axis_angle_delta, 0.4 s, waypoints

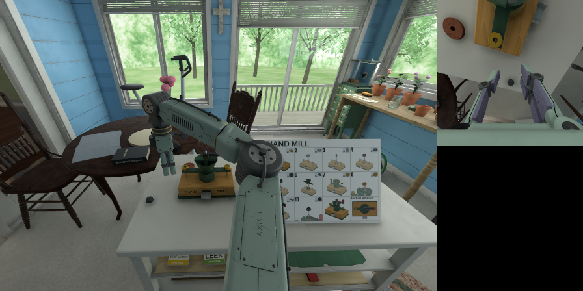R 751 261 152, 0 -1 -100, -91 -42 0, 42. Base. Camera 246 11 551, 86 10 -50, 12 -99 0

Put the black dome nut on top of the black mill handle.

position: -4.4 8.7 -9.9; rotation: 0.03 0.00 1.00 12.6
